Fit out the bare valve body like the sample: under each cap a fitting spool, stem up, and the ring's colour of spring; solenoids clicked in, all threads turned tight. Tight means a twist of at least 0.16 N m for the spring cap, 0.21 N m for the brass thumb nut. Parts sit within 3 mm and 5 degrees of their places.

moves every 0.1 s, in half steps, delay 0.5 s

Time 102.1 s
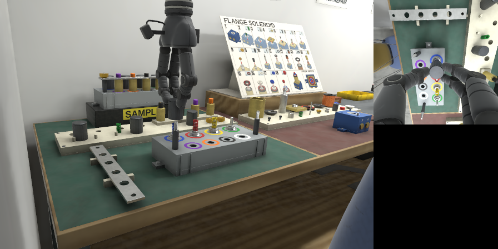C517 R494534402500600500457500590025t500475676i515523678m485523678e577371402

hold
hold
hold
hold
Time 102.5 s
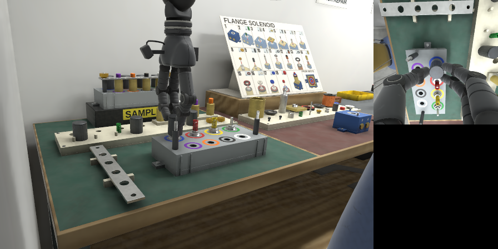C517 R494541402500600500458500591026t500475676i515523677m485523678e574375405

R498498499
R496500500
R495504497
R497506496501500498500
R499508497
R499508497
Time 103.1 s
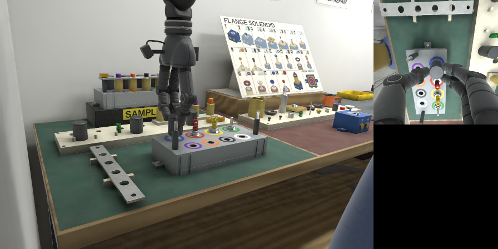C517 R494541402500600500458500591026t500474676i515523677m485523678e574375405

R499506497
R499498497t500510496
Rt500511496i500493498
hold
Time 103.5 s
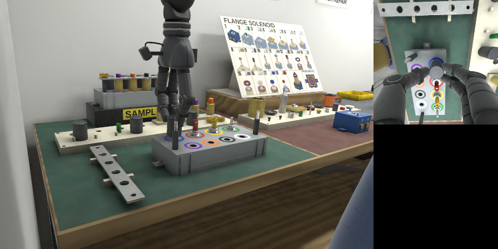C517 R494542402501600500458500591026t500474676i515523677m485523678e572376405

hold
hold
hold
hold
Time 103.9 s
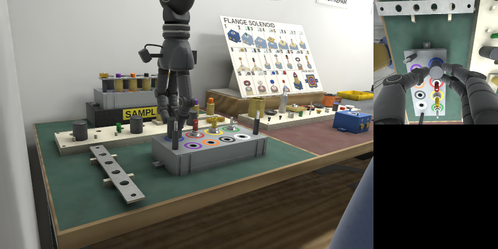C517 R494543402501600500458500591026t500474676i515523677m485522678e571376406

R501498498498498499500
hold
R501500498
Rt500512496m500490497
Rt500513496i500491498m500489497
Rt500514495
hold
Ri500491497
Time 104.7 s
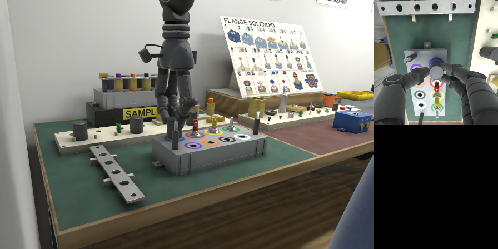C517 R494543402501600500457501590026t500474676i515523677m485522678e572377406

R499500497500506500500
R499502497500524500500e505520530
R499500497500548500500e517538558
R499500497500572500500
R497500496500590500500
R497500496501598498500
R497500496501600498500
R497500496502598501500e509530536
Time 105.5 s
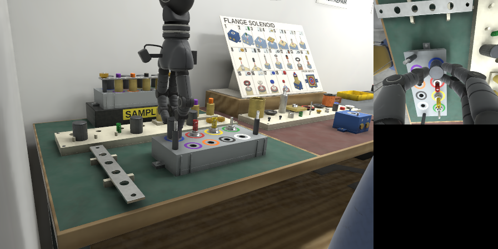C517 R494543402501600500464501593025t500475676i515522677m485523678e573378408

R497500496502596501500
R499500497500598500500e510530532
R498500499500598500500
R499500497500598500500
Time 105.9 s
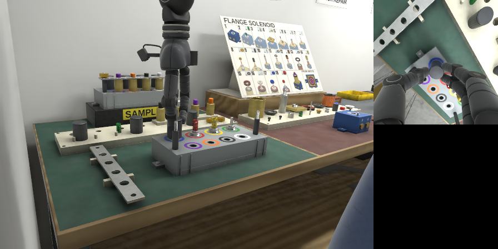C517 R494543402501600499527501596025t500475676i515522677m485522678e576385419

R499498497500598500500e509530530
R499498497500598500500
R499498497500598500500e507528526
R499498497500596500500
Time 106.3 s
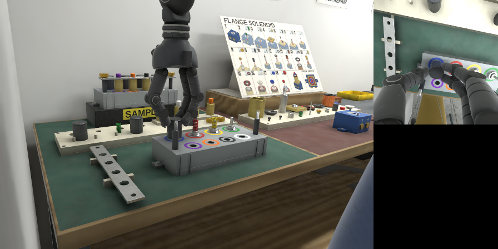C517 R493543402500600498585500552025t500475676i515523677m485522678e579391426

R499498497503594499500
R501498498501594498500e503526520
R502498496500594500500
R502498496500594500500
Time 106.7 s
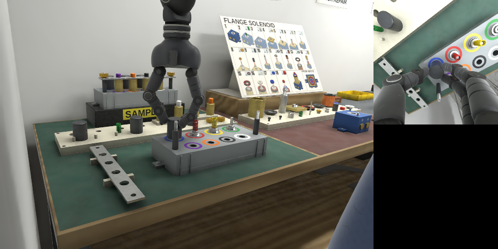C517 R493543403500600498598500479025t500475676i515523677m485523678e582397433

R502498496500592500500e502524517
R502498496501592498500
R502498496501592498500
R502498496500594500500e502528517
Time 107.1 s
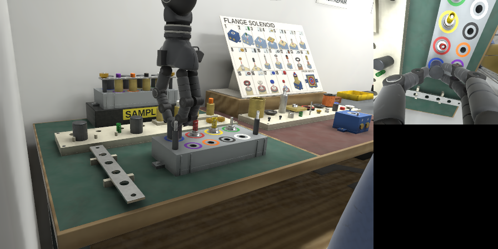C517 R494544403499600499559499419025t500475676i515523677m485523678e583402437

R502498496500594500500
R502498496500592500500m500488496e497522510
R502498496501592498500
R500498496501592498500e495516509
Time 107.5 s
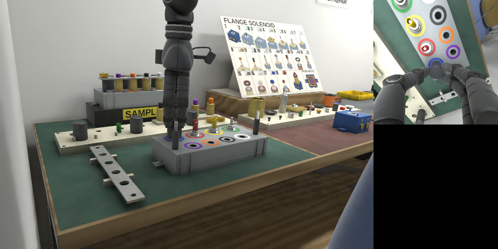C517 R494544403499600500491500400025t500475676i515522677m485523678e584407441

R500498496500590500500e496506503
R500498496500586500500
R499498497500588500500e498520508
R499498497500590500500
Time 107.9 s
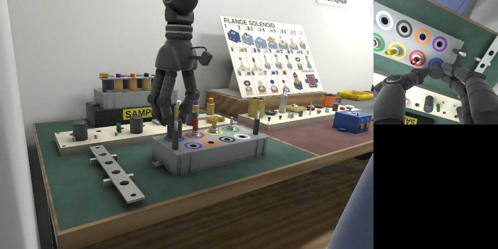C517 R494544403499600500428499431025t500475676i515523677m485523678e585412444

R497498496500568500500
R499498497500530500500
R499498497t500511496i500493498m500489496
Rt500513496i500492498m500488496
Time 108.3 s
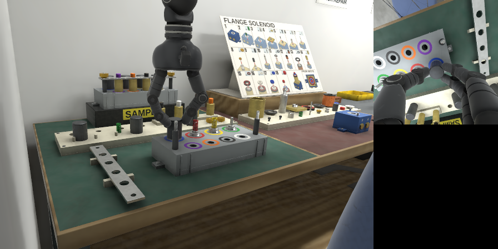C517 R494544403500600501400500493025t500475676i515523677m485523678e584415446

Rt500511497i500493498m500490497
Rt500505498i500497499m500495498
Rt500500499i500501500m500501500
Rt500499500i500502500m500502500
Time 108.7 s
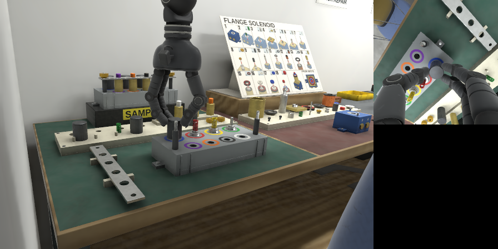C517 R494544402500600500408500540025t500475676i515523677m485523678e584418447

Rt500498500i500503500m500503500
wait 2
R499498497501486498500e499494497
R501498498500462500500
R501498498500438500500m500501500e503486495
R501498498500420500500i500501500m500502500
R499498497500410500500e502484492
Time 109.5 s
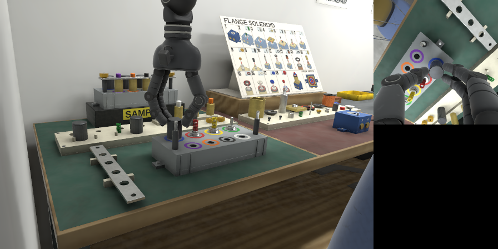C517 R494544402500600500408500540031t500472676i515525678m485525678e584418447

R500498500500406500500i500501500e505482491
R498496499500406500500t500499500e502478488
R498496499498408499500
R499498497498408499500t500499501e499482488
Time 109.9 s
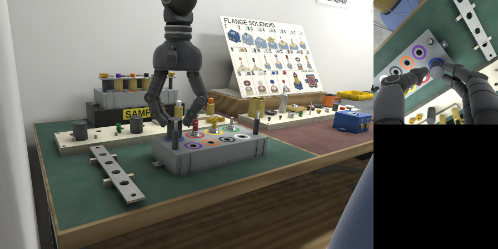C517 R495544403500600500401500514032t500472676i515526678m485526678e584416446

R498498499500406500500
R498498499500408500500i500501501e497478485
R497498496500408500500
R497498496500406500500i500501500e495480484
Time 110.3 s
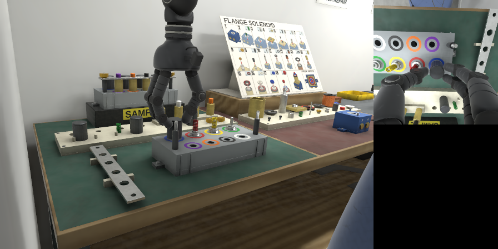C517 R494544403500600500416500445033t500471676i515527678m485528678e584411443

R497498496500408500500
R499498497500408500500e494478481
R497498496500404500500
R497498496500404500500e492478480
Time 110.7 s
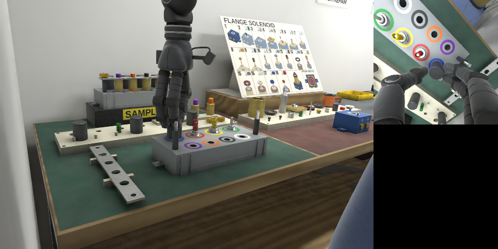C517 R494544403500600499472499404035t500470677i515527678m485528678e583406440

R497498496500402500500
R497498496499404502500e495476479
R499498497499404502500
R500496496500404500500
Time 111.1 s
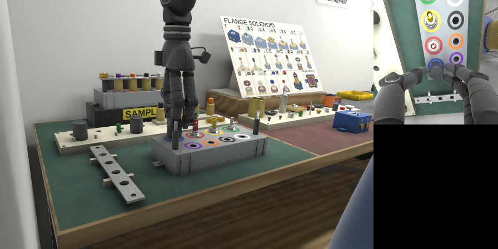C517 R494544403500600499543499410035t500470677i515528678m485528678e582401435

R500498496500404500500e489478474
R499498497500404500500
R500498496500402500500
R500500496500402500500e490480475
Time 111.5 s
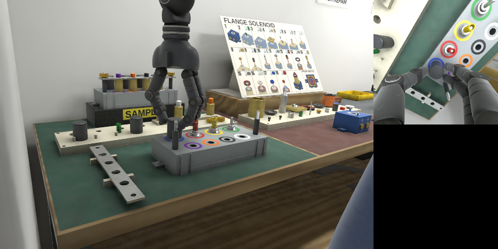C517 R493544403500600499593500463035t500470677i515528678m485528678e580395430

R499498497499404502500
R502498496499404502500e491478473
R502498496500402500500
R502498496500402500500
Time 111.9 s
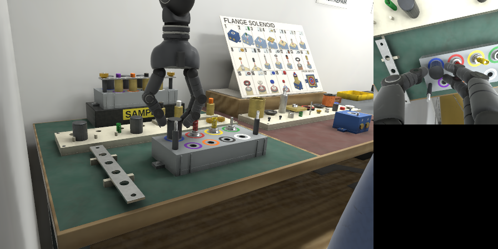C517 R493544402500600499593500536035t500470677i515528678m485528678e578389424

R501498498500404500500e491482470
R503500499500410500500
R502500496500422500500
R501500498500446500500e490492484
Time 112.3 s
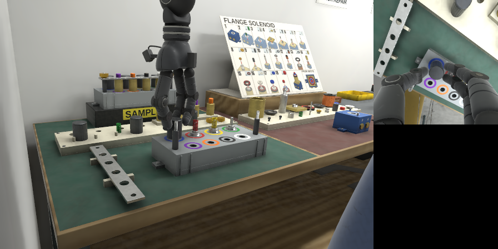C517 R493544402500600499543501590035t500470677i515528678m485528678e576384418

R501500498500476500500
R499498497
hold
hold
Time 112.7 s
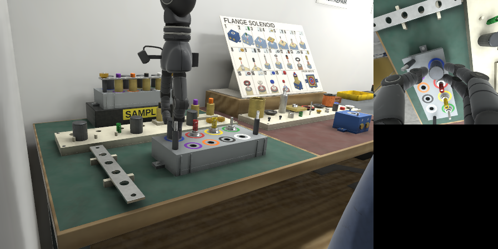C517 R494544402500600500472500596035t500470677i515528678m485528678e573379410

R499498497500502500500t500506500i500496500m500495500
R499498497500504500500
R499498497500508500500t500506500i500496500m500495500
R499498497500510500500t500500499i500496500m500495500
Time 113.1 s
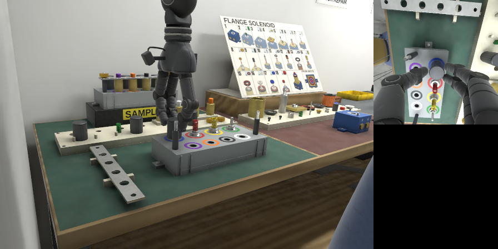C517 R494544402500600500449500586035t500470677i515528678m485528678e572378408

R499498497500518500500t500505498i500498499m500497499
R497498496500532500500t500510496i500494498m500494497
R497498496501558498500t500516494i500491497m500490496
R497498496501584498500t500517494i500490497e504520527
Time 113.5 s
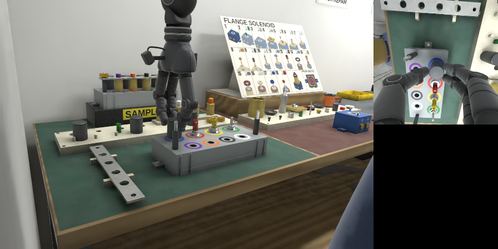C517 R494544402500600499450500587029t500474677i515526678m485525678e573378408

R496498498502594501500t500516495m500490497
R496496498502596501500t500515495
R496496498500596500500e509526534
R496496500500596500500
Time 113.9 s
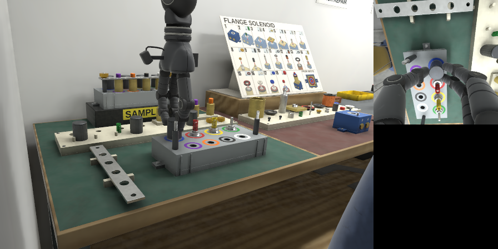C517 R494544402500600499464501593027t500474677i515524678m485523678e573379410

R498496499501596498500
R498496499501596498500e508524529
R498496499502594501500
R500496500502594501500
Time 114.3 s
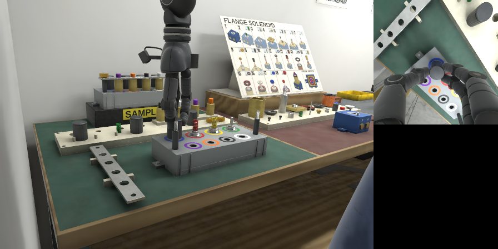C517 R494545402500600500532500595025t500476676i515524678m485523678e576384417

R500496500500596500500e508526529
R500496500501596498500
R501496498501598498500
R503496499500598500500e510528525
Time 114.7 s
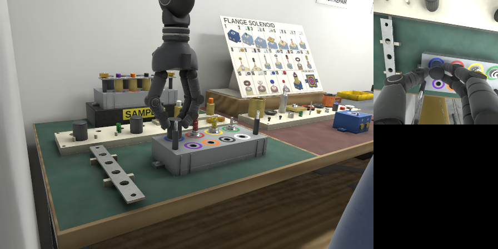C517 R493545402500600499587500549025t500476676i515524678m485523678e577389423

R503496499500596500500
R504494497501594498500
R504494497501594498500e505526521
R504496497501596498500
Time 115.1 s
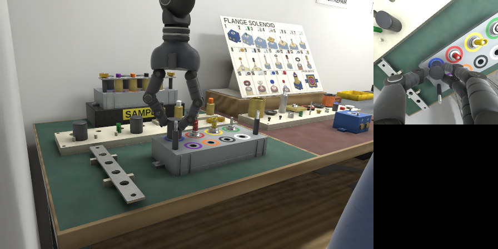C517 R493545403500600499598500478025t500476676i515524678m485523678e579394430

R505494496500598500500e507526522
R505494496500598500500
R505496496501596498500e503526520
R503494495501594498500
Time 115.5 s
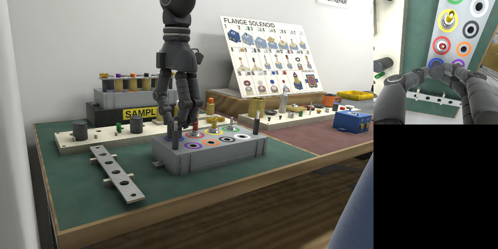C517 R493545403500600499557499418025t500476676i515524678m485523678e582401435

R503496495500594500500e504526518
R503496495500594500500
R503494495500596500500e503526515
R501496494500596500500
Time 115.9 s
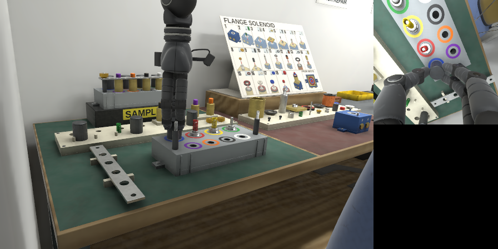C517 R494545403500600499485499401025t500476676i515524678m485523678e583406440

R499496493500594500500e502524514
R498494495498596499500
R498496495498596499500e500526513
R497496494501586498500
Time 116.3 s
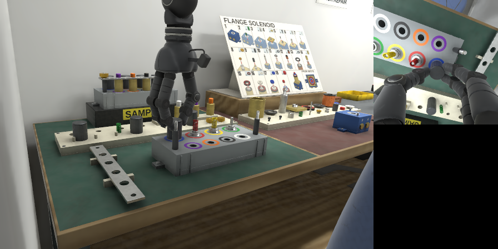C517 R494545403500600500423500436025t500476676i515524678m485523678e584411444

R497494494501552498500
R497494496500516500500
hold
hold
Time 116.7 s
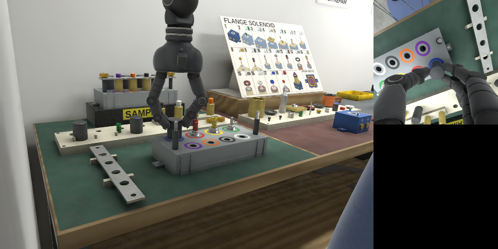C517 R495545403500600499400500505025t500476676i515524678m485523678e585417447

Rt500510497i500492498m500492498
Rt500503499i500498499m500498499
Rt500499500i500501500m500501500
Rt500498500i500503500m500503500
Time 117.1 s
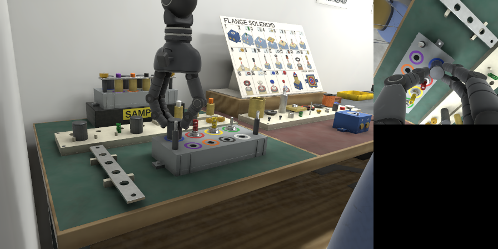C517 R495545403500600499411501545025t500476676i515524678m485523678e584420448

Rt500497500i500504500m500504500
hold
Rt500499499i500501500
hold
R499498497500494500500t500499500
R501496498500474500500
R501496498500450500500e501488494
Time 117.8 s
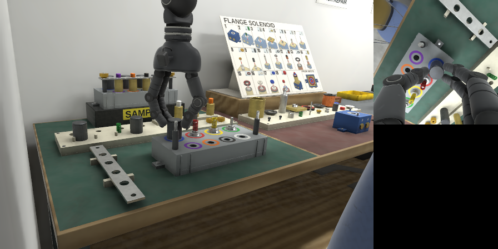C517 R494545402500600499410500544031t500472677i515527678m485526678e584420448

R501498498500428500500
R499498497500412500500e501480489
R499498497500408500500
R499496497500408500500e499480488
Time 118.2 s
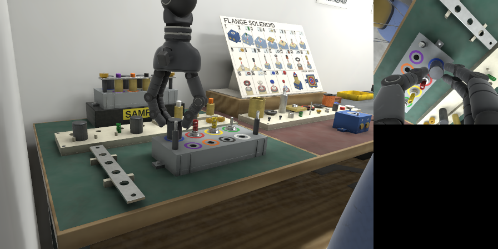C517 R494545402500600499408500540034t500471676i515528678m485528678e584419448

R500496500500406500500
R500498500500406500500e500478487
R499498497500408500500
R497498496500406500500e497478487
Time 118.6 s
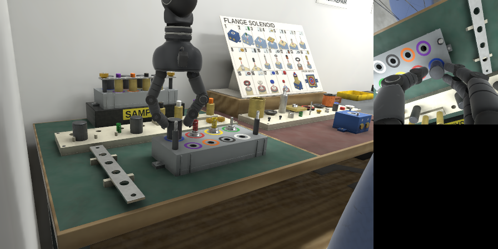C517 R495544403500600499402500483035t500471677i515528678m485528678e584415446

R496498498499406502500
R496498498499406502500e497478485
R498498499502408501500
R497496496502406501500e492476480
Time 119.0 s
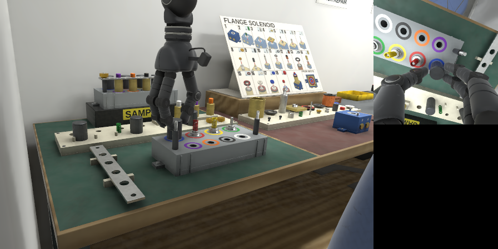C517 R495544403501600499438500422035t500471677i515528678m485528678e584410443

R497498496500406500500
R497498496500406500500e494480481
R497498496500406500500
R497498496500408500500e493478478
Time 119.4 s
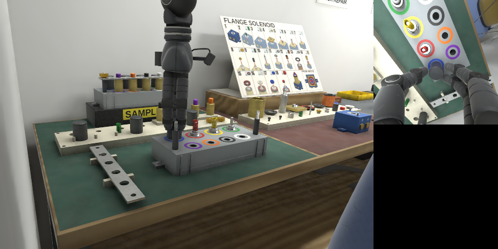C517 R494544403500600499505499400035t500471677i515528678m485528678e583405439

R497498496500406500500
R498498495500404500500e493478478
R500498496500404500500
R500498496500404500500e491478478
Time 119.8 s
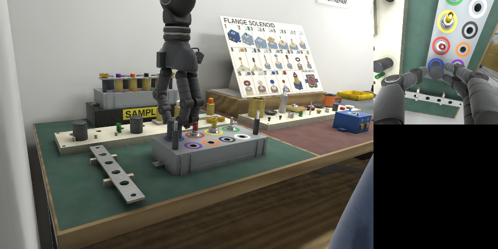C517 R494545403500600499570499429035t500471677i515528678m485528678e581399434

R499498497500402500500
R500498496500402500500e492476476
R502500496498402499500e491476473
R501496498499402502500
